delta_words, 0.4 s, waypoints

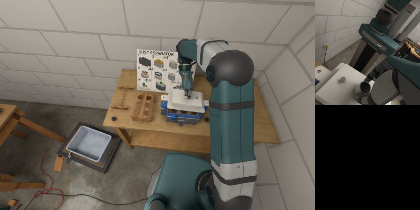R 170 576 428, 20 98 -4, -12 -2 -99, 15, tips 17 25 124, 16 67 125, 7 45 63. Base. Head 21 58. Camera 826, 0 85 53, 100 0 0

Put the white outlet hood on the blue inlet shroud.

R left 3 down 21 away 4 tipaway 0 close 15t500513497i502487496m500500500 B500500500
